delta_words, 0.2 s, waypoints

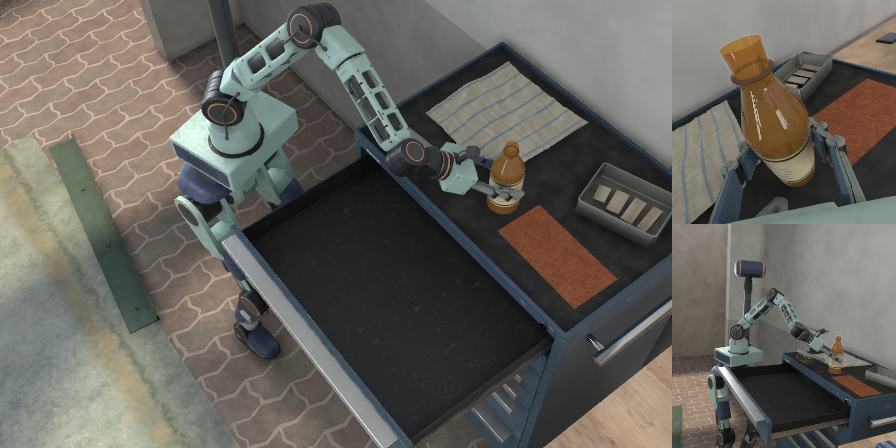R 288 1461 1120, 84 52 14, 16 1 -99, 69. Camera 2607, -6 82 57, 100 7 0

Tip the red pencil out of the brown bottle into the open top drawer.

R left 1 up 22 tipaway 0 close 6
